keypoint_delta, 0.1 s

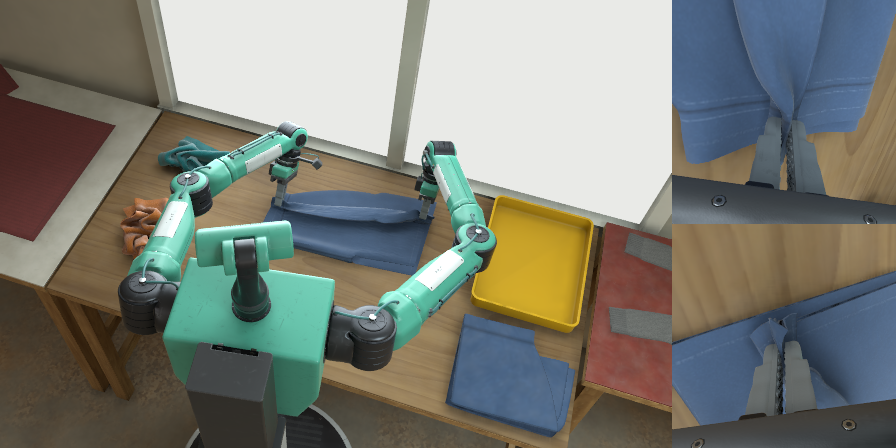R 318 1735 1312, -13 94 -33, -31 -35 -88, 4. L -117 1739 1353, -18 84 -51, -29 -54 -79, 6. Base. Camera 1780, 3 81 59, 100 -3 0

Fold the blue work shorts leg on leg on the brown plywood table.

R503512510498498492501501501 L502507505496493492498499498 B500500500
